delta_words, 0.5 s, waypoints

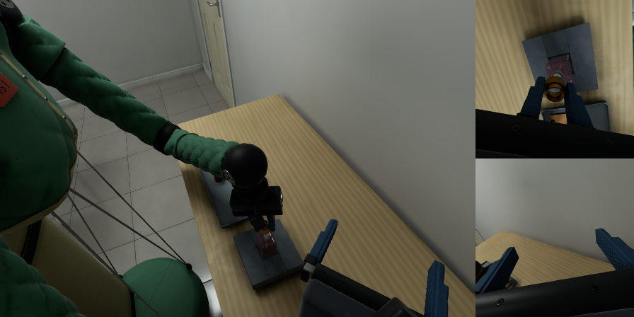R 143 333 150, 55 19 82, 84 -4 -55, 110. L 3 575 335, 14 99 -7, -98 15 13, 28. Camera 739, -8 70 71, 99 11 0

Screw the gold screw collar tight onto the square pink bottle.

R right 0 tipaway 0 L left 1 down 24 tipaway 0 close 28
